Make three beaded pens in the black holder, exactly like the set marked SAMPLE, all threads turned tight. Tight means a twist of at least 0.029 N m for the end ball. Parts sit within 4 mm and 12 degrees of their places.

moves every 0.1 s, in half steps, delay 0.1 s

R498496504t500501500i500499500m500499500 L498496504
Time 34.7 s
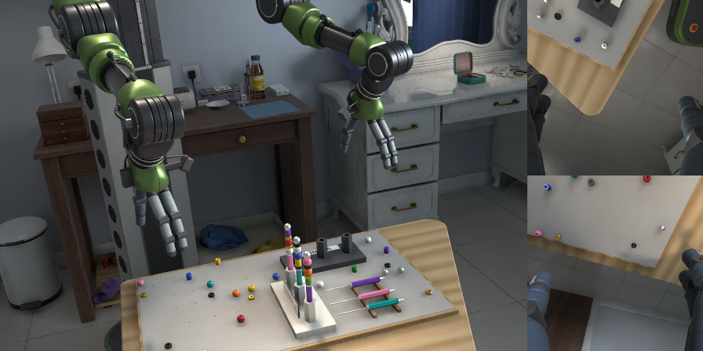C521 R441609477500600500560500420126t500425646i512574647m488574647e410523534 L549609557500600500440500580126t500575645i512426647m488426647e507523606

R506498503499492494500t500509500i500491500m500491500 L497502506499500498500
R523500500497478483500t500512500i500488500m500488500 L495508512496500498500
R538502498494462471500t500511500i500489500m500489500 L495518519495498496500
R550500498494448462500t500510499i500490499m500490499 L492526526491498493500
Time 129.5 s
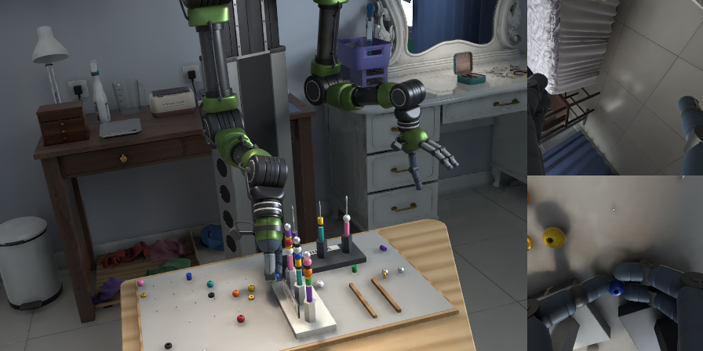C521 R490662514500600500506500600005t500487629i512506629m488513630e462603613 L604648610538576447460565564126t500575645i512426647m488426647e539601698

R500462500500498500500m500496499
R501432502500496500500
R501408502500492500500
R505386504500490500500m500495498
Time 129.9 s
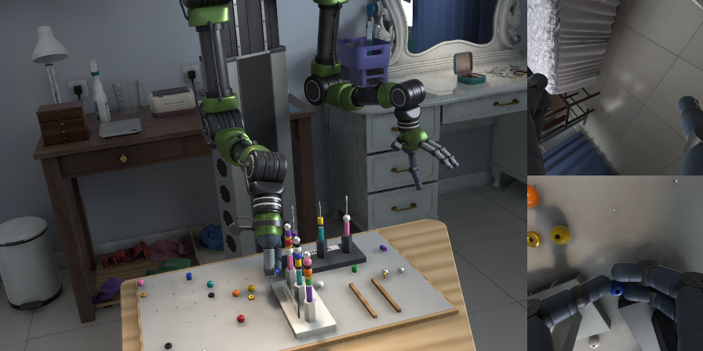C521 R490656514500600500505500600005t500488628i512506629m488514631e462603613 L604648610538576447460565564126t500575645i512426647m488426647e539601698

R510372508500488500500
R522366513500484500500
R536366521500482500500
R554376528500480500500
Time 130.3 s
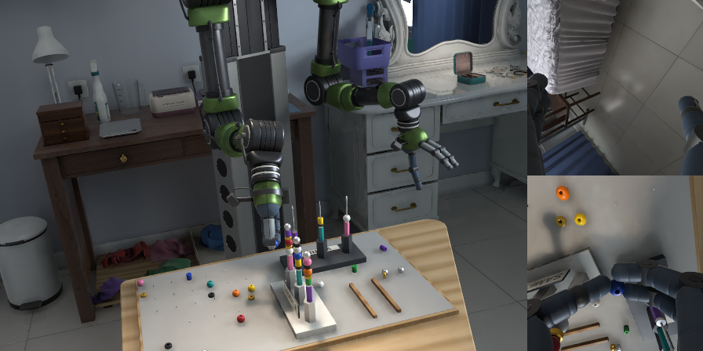C521 R492637515500600499498501600004t500488628i512506629m488513631e463603611 L604648610538576447460565564126t500575645i512426647m488426647e539601698

R571388537500480500500
R590410547502480499500
R605432552502480499500
R611462555503482501500
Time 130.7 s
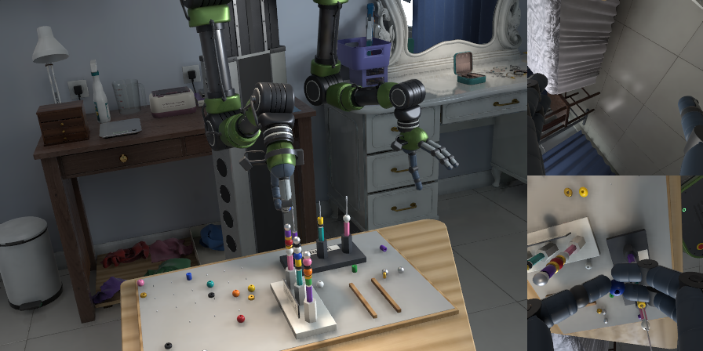C521 R503620520500600499488501599004t500488628i512506629m488513631e466602607 L604648610538576447460565564126t500575645i512426647m488426647e539601698

R609484554502486499500
R588508546502488499500
R562520533500490500500
R535520519
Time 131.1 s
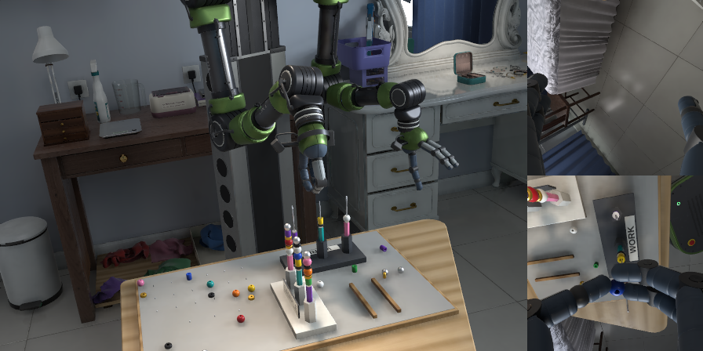C521 R518618527500600500481500598004t500488628i512506629m488513631e469602606 L604648610538576447460565564126t500575645i512426647m488426647e539601698

R515514510
hold
hold
hold
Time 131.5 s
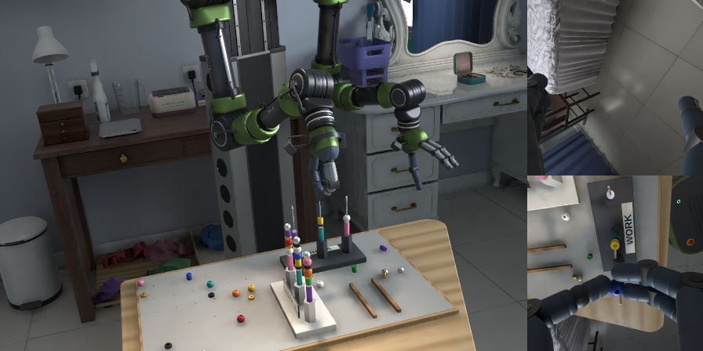C521 R522620529499600499478500597004t500488628i512506629m488513631e469602607 L604648610538576447460565564126t500575645i512426647m488426647e539601698

Rt500502500m500494497
hold
R488502500
R477506497
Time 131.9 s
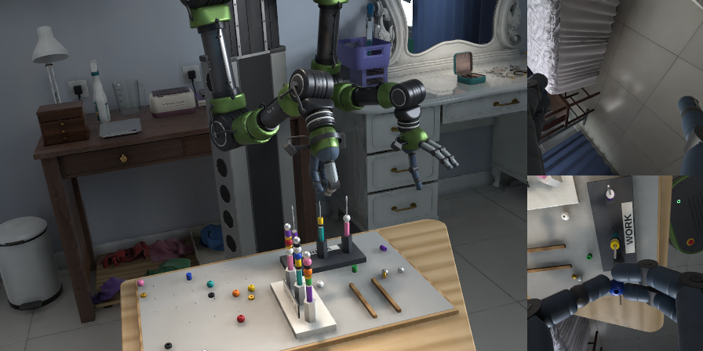C521 R522620529499600500478500597005t500487629i512506629m488513631e469602607 L604648610538576447460565564126t500575645i512426647m488426647e539601698

R469510495
R467514496
R477518497
R486524499
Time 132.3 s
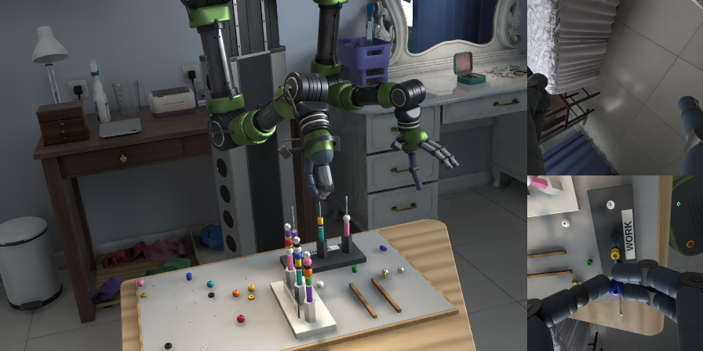C521 R518622529499600500478500597005t500487630i512506629m488513631e467603609 L604648610538576447460565564126t500575645i512426647m488426647e539601698

R493534500
R496546500
R497552499
R497550499
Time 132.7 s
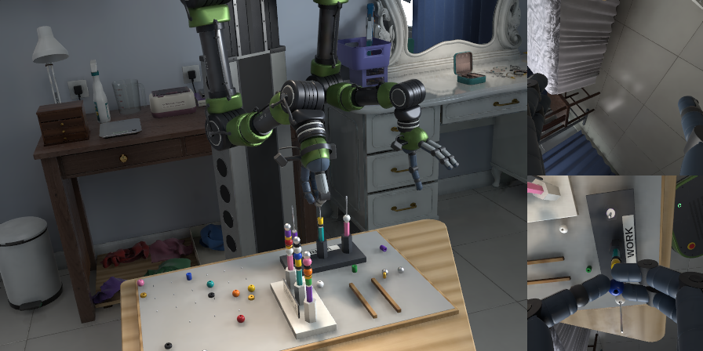C521 R517627528499600500478500597005t500487630i512506629m488513631e466603610 L604648610538576447460565564126t500575645i512426647m488426647e539601698

R498536501
R498520501
hold
hold
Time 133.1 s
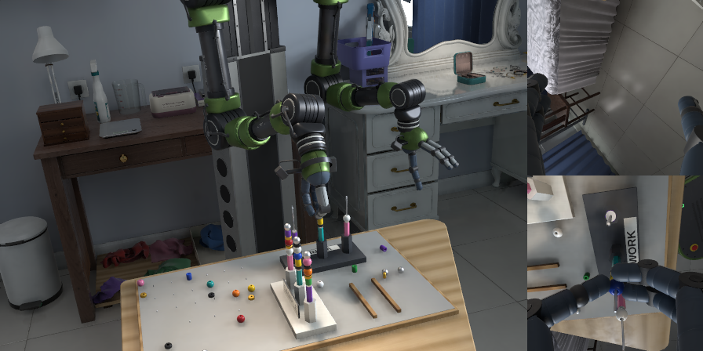C521 R517633528499600500478500597005t500487630i512506629m488513631e465603612 L604648610538576447460565564126t500575645i512426647m488426647e539601698

hold
hold
Rt500502499m500498499
Rt500501500m500499500
Rt500498500i500502500m500501500
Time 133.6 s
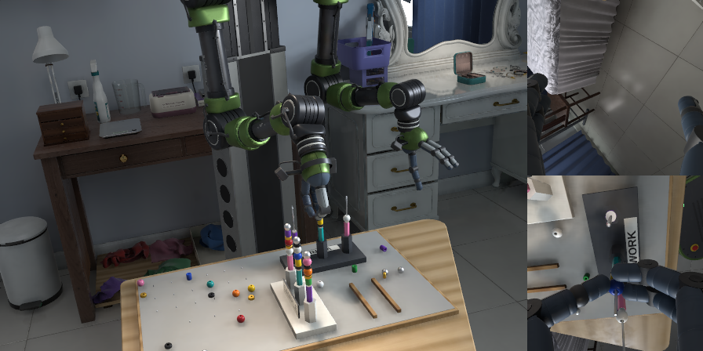C521 R517634528499600500478500597005t500487630i512506629m488513631e465603612 L604648610538576447460565564126t500575645i512426647m488426647e539601698

Rt500497500i500503500m500503500
Rt500496499i500505500m500504499
Rt500493500i500511501m500507500
Rt500495500i500510501m500504500
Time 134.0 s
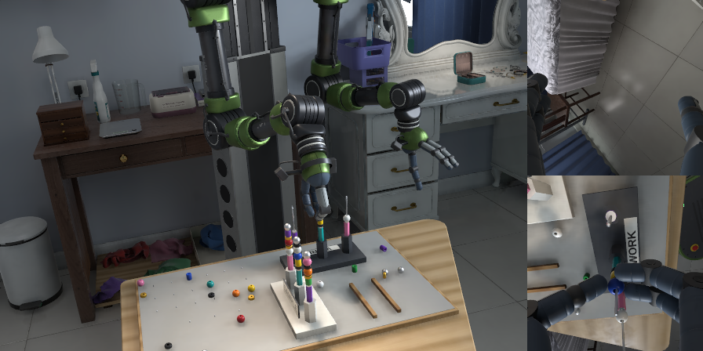C521 R517634528499600500478500597014t500482629i512511629m488517631e465603612 L604648610538576447460565564126t500575645i512426647m488426647e539601698

Ri500508501
Ri500504501
hold
R499488503
R499466503
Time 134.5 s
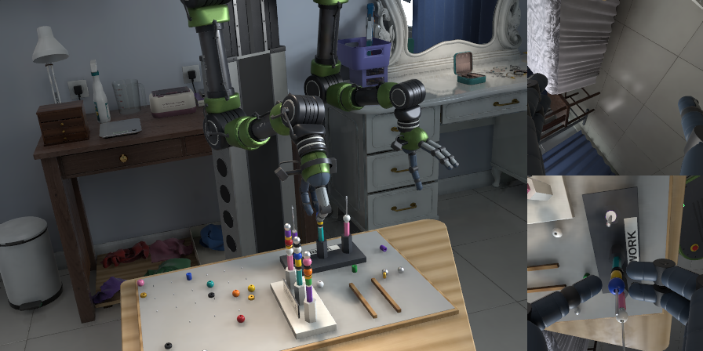C521 R517634528499600500478500597022t500479630i512519630m488520631e465603612 L604648610538576447460565564126t500575645i512426647m488426647e539601698

R499442491500504500500
R498422473502512499500
R498432445502524499500
R497466416502534499500
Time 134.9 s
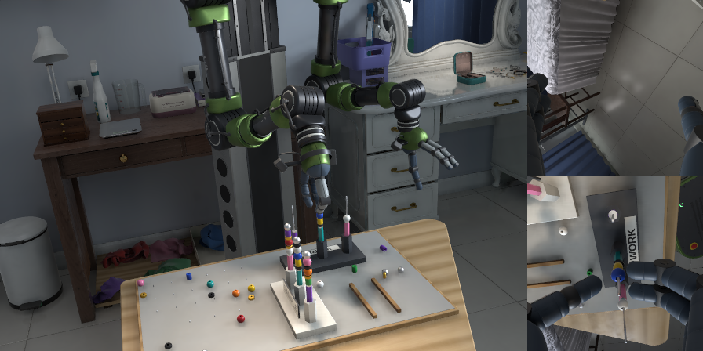C521 R517625526500600500481500598022t500479630i512519630m488520631e468602607 L604648610538576447460565564126t500575645i512426647m488426647e539601698

R497512397500542500500
R497552393500546500500
R498582406500548500500
R498604427499550498500
